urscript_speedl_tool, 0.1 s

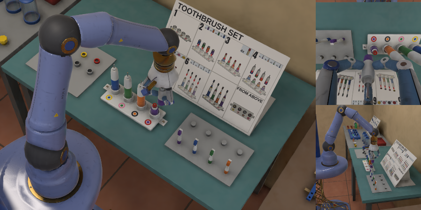R 58 1198 865, 0 100 0, -41 0 91, 19, tips 0 -18 132, 15 9 132, -15 8 132. Base. Camera 2186, 3 82 57, 100 -4 0

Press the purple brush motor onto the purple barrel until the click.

speedl(in_tool([0.031, 0.035, 0.054, 0.00, 0.00, 0.00]), a=5)
rq_move(247)
set_thumb([0.000, 0.000, 0.000])
set_index([0.000, 0.000, 0.000])
set_middle([0.000, 0.000, 0.000])
set_base([0.000, 0.000, 0.00])
